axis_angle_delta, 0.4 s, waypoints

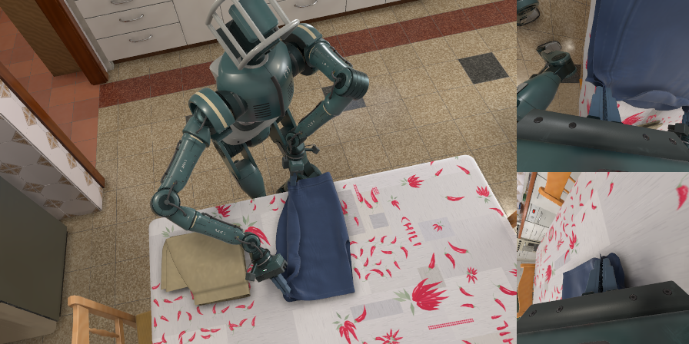R 559 -371 50, 79 0 -61, -44 -70 -57, 3. L 267 -66 42, 21 -32 -92, 81 -48 35, 3. Base. Camera 862 -553 1404, -45 26 -85, 65 76 -11

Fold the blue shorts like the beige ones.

right position: -0.2 -0.6 -0.3; rotation: 0.63 -0.40 -0.67 0.1; gripper: 1.5
left position: 0.0 0.0 0.0; rotation: -0.64 0.65 0.42 0.1; gripper: 0.6
base: 0.0 0.0 0.0
